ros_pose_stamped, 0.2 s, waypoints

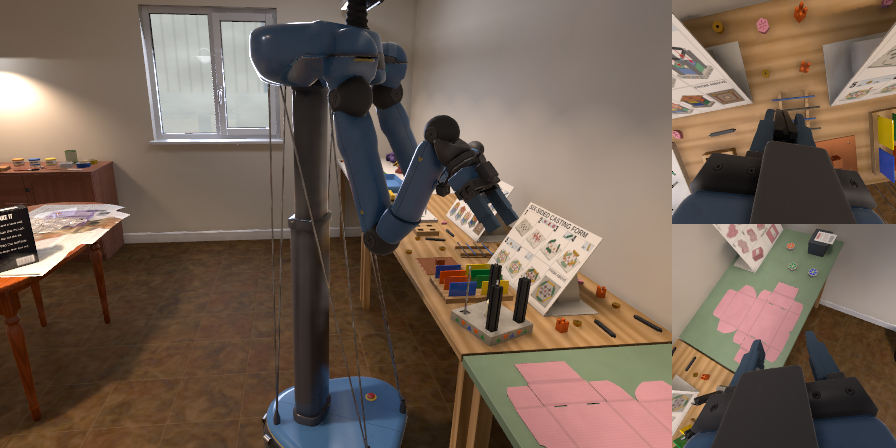R 463 -436 1257, 61 -35 -71, -50 -87 0, 60. L 453 604 1036, 31 6 -95, 6 -100 -5, 28. Base. Camera 413 -1328 1523, -30 90 -31, 95 32 1
right_pose: {position: {x: 0.4633, y: -0.4359, z: 1.2574}, orientation: {x: 0.893, y: -0.240, z: 0.368, w: 0.098}}
right_gripper: {position: 0.0600}
left_pose: {position: {x: 0.4533, y: 0.6039, z: 1.0362}, orientation: {x: -0.987, y: -0.024, z: -0.159, w: 0.029}}
left_gripper: {position: 0.0278}
base: {forward: 0.0000, left: 0.0000, turn_left: 0.000}

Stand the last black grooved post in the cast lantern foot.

right_pose: {position: {x: 0.4633, y: -0.4362, z: 1.2572}, orientation: {x: 0.893, y: -0.240, z: 0.368, w: 0.097}}
left_pose: {position: {x: 0.4926, y: 0.5519, z: 1.0456}, orientation: {x: -0.986, y: 0.015, z: -0.164, w: 0.024}}
left_gripper: {position: 0.0118}
base: {forward: 0.0001, left: 0.0000, turn_left: 0.000}
